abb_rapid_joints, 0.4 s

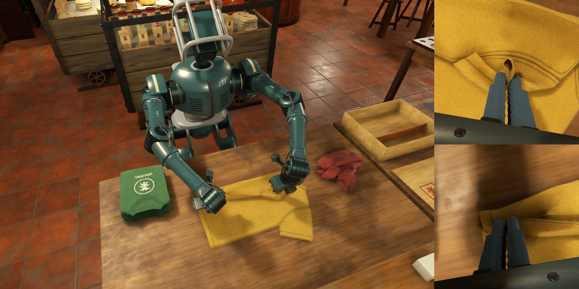R joints 94 9 -115 40 -49 113 -151, 497 -143 834, -64 1 -77, 1 100 0, 4. L joints 99 10 -116 42 -56 98 -151, 557 137 842, -33 -1 -94, 0 100 -1, 5. Torso joints 263. Base. Camera 1102 -277 1691, -70 22 -68, 32 95 -2
T_ROB_R: MoveAbsJ [94.0,9.5,-115.3,39.8,-49.3,112.9,-150.5], vmax, fine, tool0;
T_ROB_R: g_MoveTo 4.5;
T_ROB_L: MoveAbsJ [99.0,9.9,-115.7,42.4,-56.3,97.8,-151.4], vmax, fine, tool0;
T_ROB_L: g_MoveTo 5.2;
Set_torso [263.1];
Set_base [0.0,0.0,0.0];

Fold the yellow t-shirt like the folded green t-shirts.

T_ROB_R: MoveAbsJ [93.5,8.9,-115.4,38.6,-49.4,113.3,-151.1], vmax, fine, tool0;
T_ROB_R: g_MoveTo 6.3;
T_ROB_L: MoveAbsJ [98.3,9.4,-115.7,41.2,-56.4,98.0,-151.9], vmax, fine, tool0;
T_ROB_L: g_MoveTo 7.1;
Set_base [0.1,0.0,0.0];
